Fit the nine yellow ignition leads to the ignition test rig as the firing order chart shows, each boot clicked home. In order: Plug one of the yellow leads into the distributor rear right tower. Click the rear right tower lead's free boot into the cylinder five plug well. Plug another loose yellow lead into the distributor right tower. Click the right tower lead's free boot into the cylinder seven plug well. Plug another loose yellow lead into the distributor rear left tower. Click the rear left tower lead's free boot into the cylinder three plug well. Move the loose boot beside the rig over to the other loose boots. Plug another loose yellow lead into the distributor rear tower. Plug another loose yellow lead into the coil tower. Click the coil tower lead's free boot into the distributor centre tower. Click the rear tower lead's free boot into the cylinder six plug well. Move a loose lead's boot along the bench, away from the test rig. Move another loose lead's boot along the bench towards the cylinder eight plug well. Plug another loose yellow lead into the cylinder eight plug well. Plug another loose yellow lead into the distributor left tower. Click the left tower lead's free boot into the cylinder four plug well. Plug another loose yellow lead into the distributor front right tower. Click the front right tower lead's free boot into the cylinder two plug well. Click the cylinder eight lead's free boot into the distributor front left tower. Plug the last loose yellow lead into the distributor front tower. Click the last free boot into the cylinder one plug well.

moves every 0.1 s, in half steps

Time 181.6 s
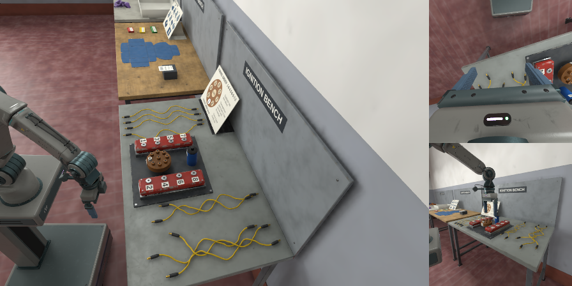C545 R406733392500600500496500600110e334633419

hold
B500500502
B500500509
B500500518
B500500528
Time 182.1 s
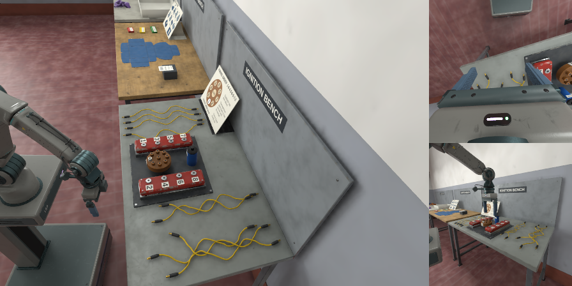C545 R407733394500600500494500600110e334633420

B500500536
R499500502 B501500543
B501500550
R501500503 B500500557
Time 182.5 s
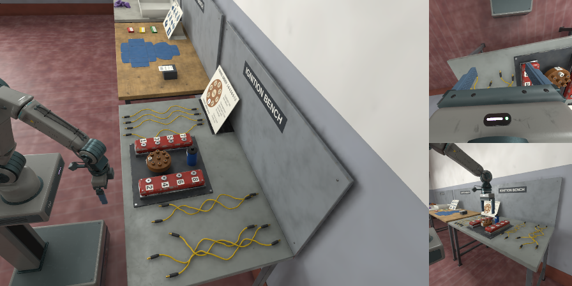C545 R409733407500600500484500599110e334633426

B500500563
B501500568
B501500573
B500500577
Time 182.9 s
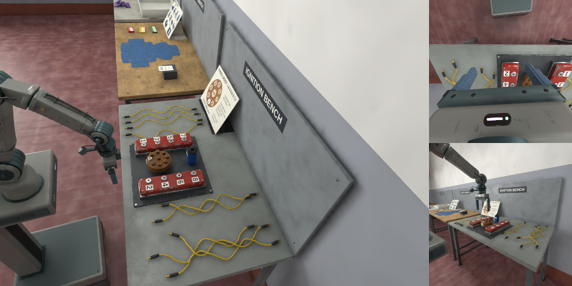C545 R410733430500600500465500594110e333633434

B500500580
B501500582
B501500584
B501500584
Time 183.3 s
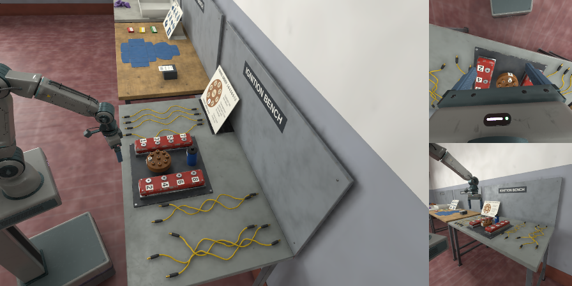C545 R404733462500600500441500581110e329633444

B500500582
B500500580
R500500500 B501500578
B501500574
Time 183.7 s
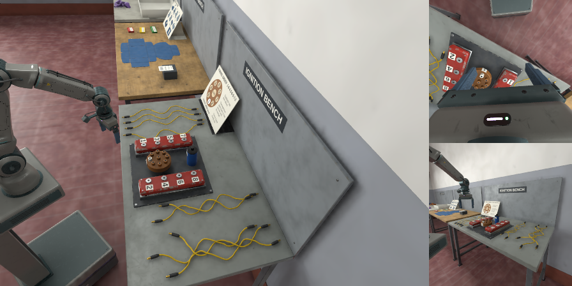C545 R393733485500600500425500566110e323633452

B501500569
B500500563
B500500557
B500500551
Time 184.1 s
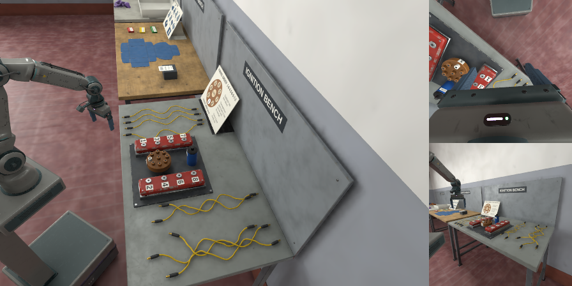C545 R378733504500600500413500550110e316633458

B501500543
R503500499 B501500535
B500500526
B500500518
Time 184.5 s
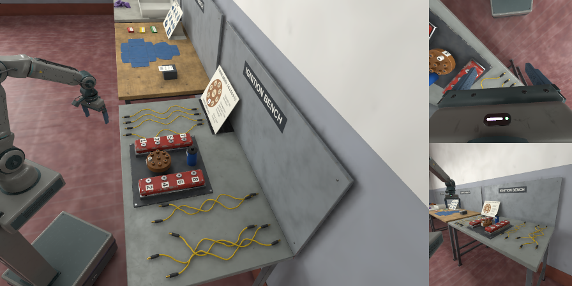C545 R367733515500600500407500538110e312633461

B500500510
R501500498 B502500504
B510500504
B520500509
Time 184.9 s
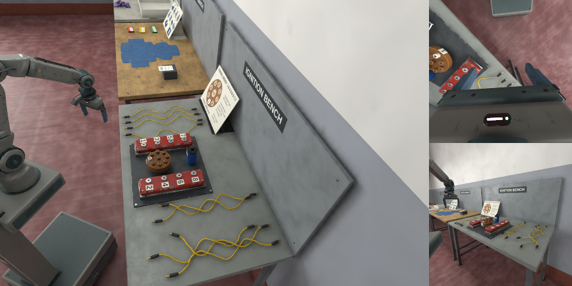C545 R366733517500600500407500536110e312633462

R502502505 B531500515
B541501521
B549501525
R498502504 B556502528
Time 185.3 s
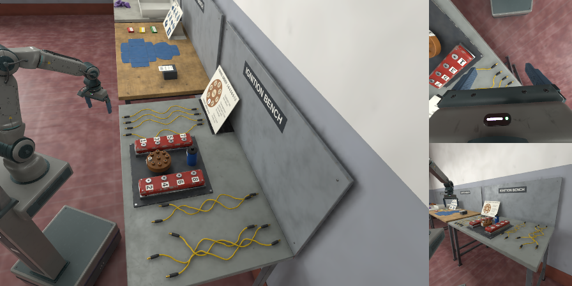C545 R366733534500600500405500531110e315633479

B561502530
R499500502 B565502531
B567502531
B567502532
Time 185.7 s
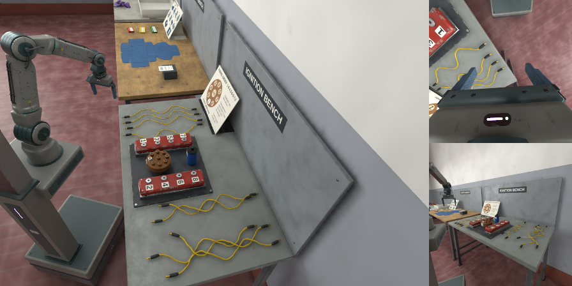C545 R363733566500600500403500522110e319633508

B565502532
B562502530
B556502527
B549501523
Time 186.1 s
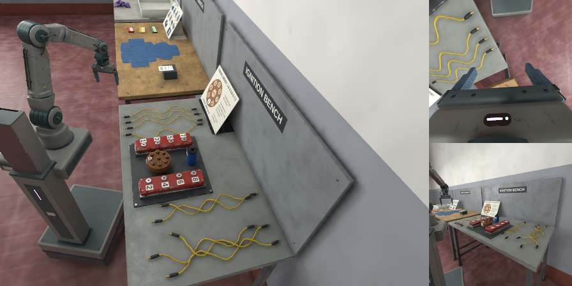C545 R357733603500600500401500512110e319633535

B541501518
B532501515
R501500498 B522501511
B511500504
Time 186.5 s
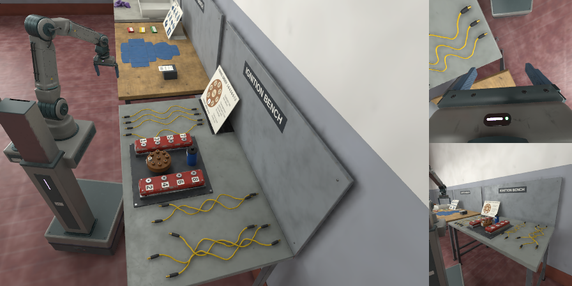C545 R353733620500600500400500507110e318633551

R502498496 B504500497
B502500489
B505500478
B509500467
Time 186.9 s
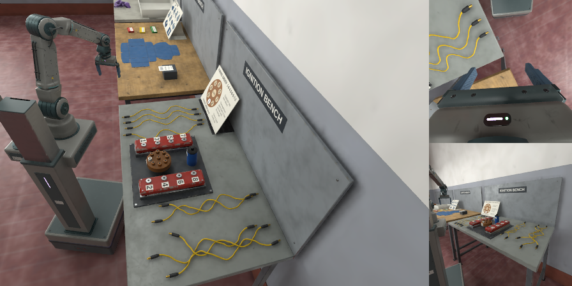C545 R357733619500600500401500510110e320633552

B513500457
R502500501 B516500448
R503500499 B518499439
B519499432
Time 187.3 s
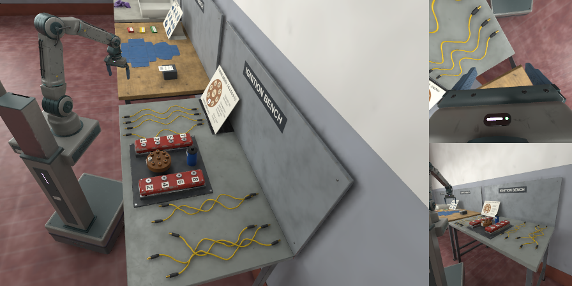C545 R373733618500600500403500524110e327633557

B521499426
B522499423
B523498418
B524498417
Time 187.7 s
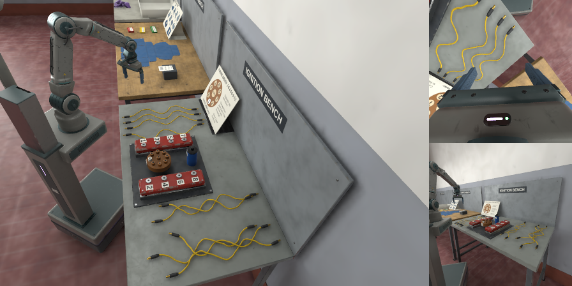C545 R398733611500600500411500545110e339633561

R503500499 B524498418
B523498421
B522498423
B520498429
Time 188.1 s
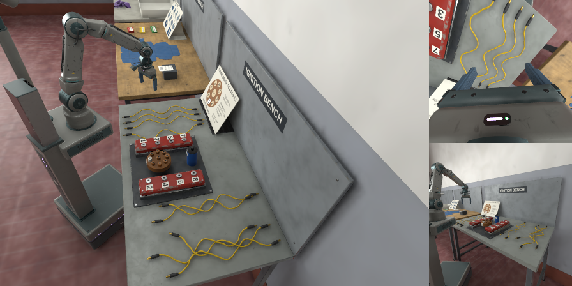C545 R421733597500600500424500565110e352633563

B518498436
B516499444
R497500501 B514499453
B512499462
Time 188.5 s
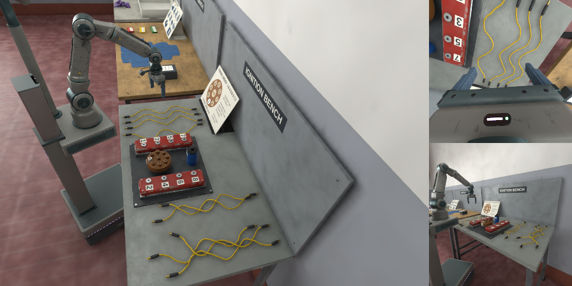C545 R436733584500600500437500577110e362633562

B509499472
B505499483
R499498502
hold
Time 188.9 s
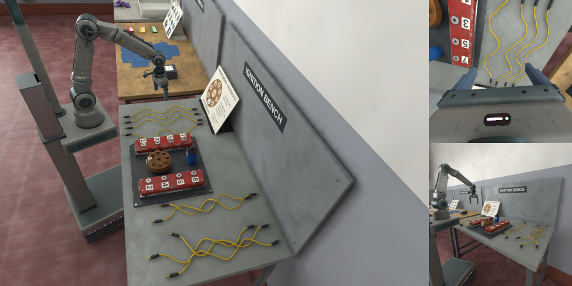C545 R440733579500600500442500581110e365633562

hold
hold
hold
R484502497501526498460 B500500500
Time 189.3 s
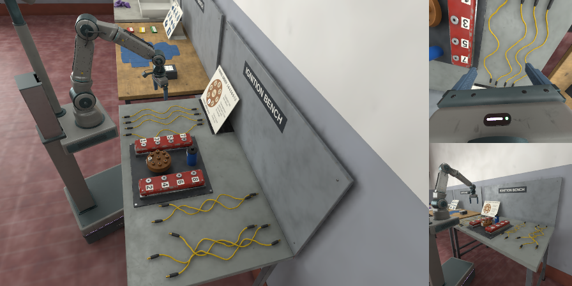C545 R440733579500600500441500581110e365633562

R467504496502554495460
R456506495502574495460
R454510495501586498460
R460514495501594503462
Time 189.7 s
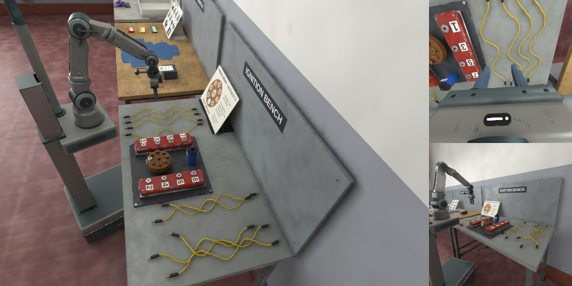C545 R432734578503600500489500599033e358631559

R465516495500594504500
R468518494500594504500
R470522493503594503500
R469526490502594501500
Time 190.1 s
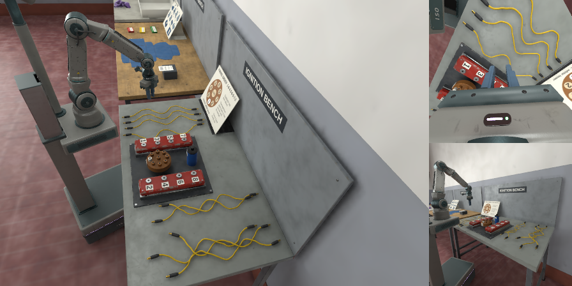C545 R425739577500600500557500582024e355631557

R468530488498594499500
R463534485493594497500
R457536483489594495500
R451540478483592494500
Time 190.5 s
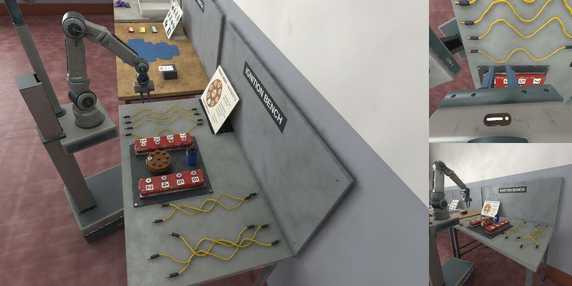C545 R417746574501600495597500526024e353630556

R446544473477592498500
R443548472472590503500
R441550471470588508500
R437554469469588515500
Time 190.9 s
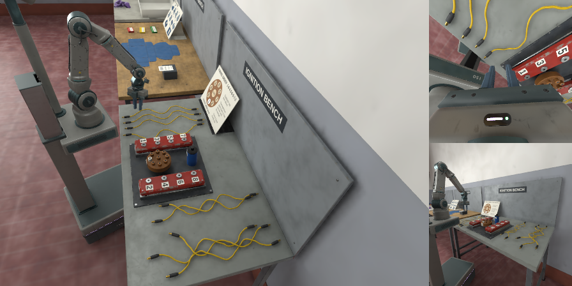C545 R406755569493598480594500467024e358632563

R433562468470588522500
R434572466472586527500
R440580468479580528500
R453586477486564522500
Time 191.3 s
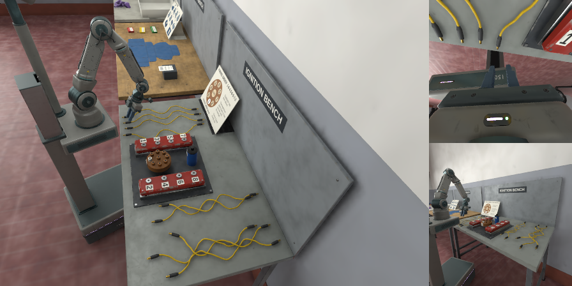C545 R390772561456586476549500413024e378642580

R470586484493544515500
R484572491499524508500
R495554496
R498530499
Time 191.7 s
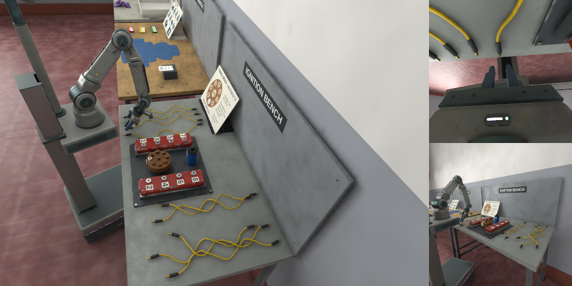C545 R386787559445582484528500404024e396656586

hold
R500500500
hold
R500504500499500502500
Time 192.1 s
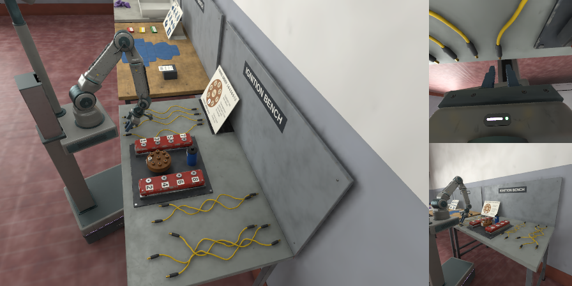C545 R386789559445582484529500404024e397657586

R502520501496500509500
R504538502495500515500
R505546502495498515500e543568537
R504540502497498512500e531560534
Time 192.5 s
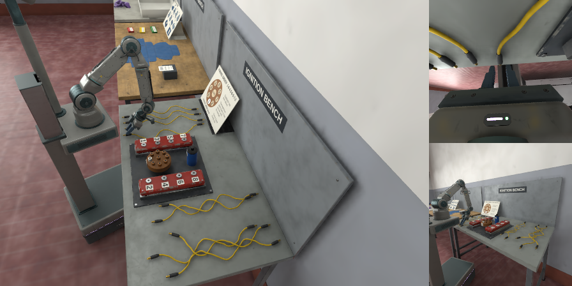C545 R386794559439577482529500404024e404668591

R499532502499500508500
R500526500
R501516498
hold
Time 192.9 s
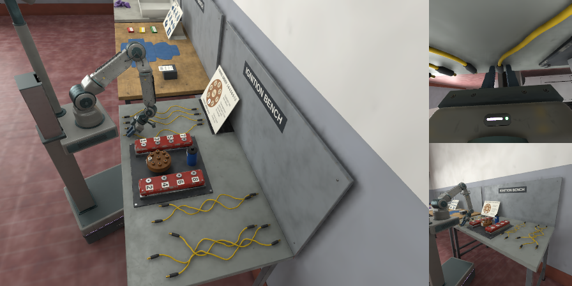C545 R387800559435573480529500404024e408674594

hold
R500506500501500498476
hold
hold
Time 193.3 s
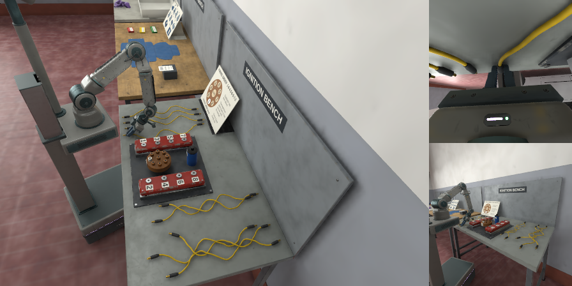C545 R387800559435574480529500404013e408674594

hold
R499490502
R500462500
R502436495502500496500
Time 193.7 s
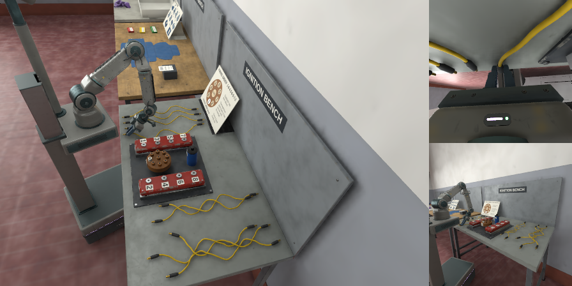C545 R387797559436574480529500404013e406671593

R508424488501500494500
R520420472503500484500
R534414450509500471500
R548414428513500462500e414396404
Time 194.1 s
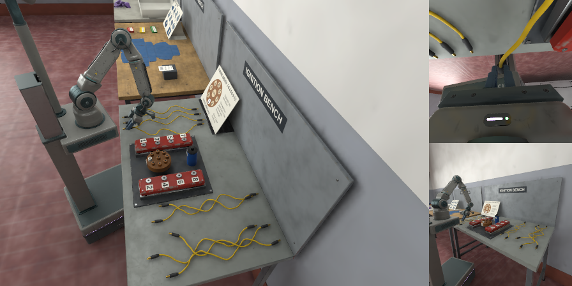C545 R391780553446583484529500404013e391652584

R558424416514500454500e408408392
R564434413514500449500e407426394
R566440409513500447500e412444399
R569448406514500445500
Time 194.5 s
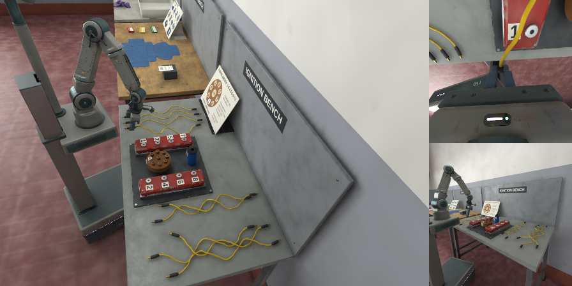C545 R404765534480598495529500404013e372635561

R573454406517500444500
R575460407516500446500
R574466410515502448500
R575472413514502449500
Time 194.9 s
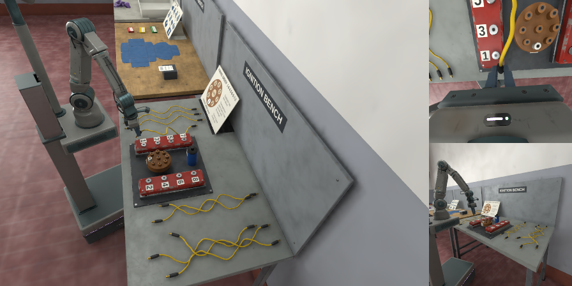C545 R420756515520598507528501404013e363632546

R577476417515500448500
R583484419515500448500
R592494419516502446500
R598504424515502448500e590552429
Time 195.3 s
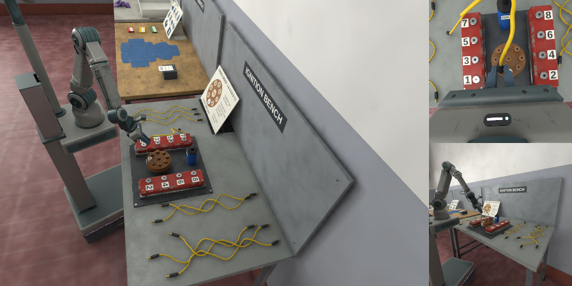C545 R435752499551585515528500404013e374637534

R592524443511500457500
R579540470507500470500
R561546492505500485500
R541542506502500495500
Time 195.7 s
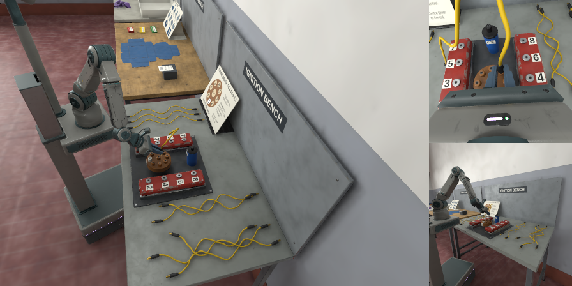C545 R454758487572566520527499404013e391648522

R522526510
hold
hold
hold
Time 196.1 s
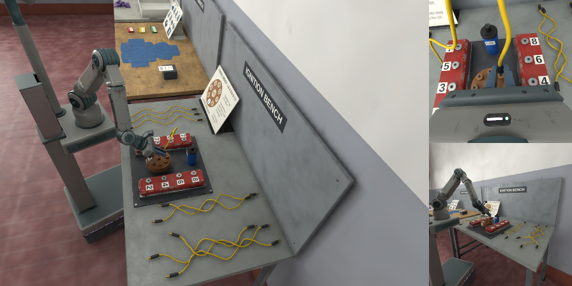C545 R457762488573566520527499404013e394651521

hold
hold
hold
R501514503501500498500
